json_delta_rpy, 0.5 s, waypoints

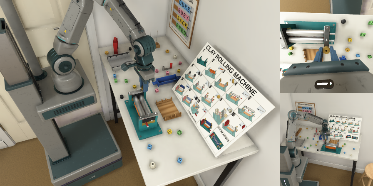R 360 -318 117, 0 0 -100, 3 100 0, 24. Camera 25 -932 796, 32 62 -72, 89 -46 0

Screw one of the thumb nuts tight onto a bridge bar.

{"arm": {"position": {"x": 1.6, "y": 1.3, "z": -0.7}, "rotation": {"roll": 0.1, "pitch": 0.3, "yaw": -24.1}, "grip": 0.35}}
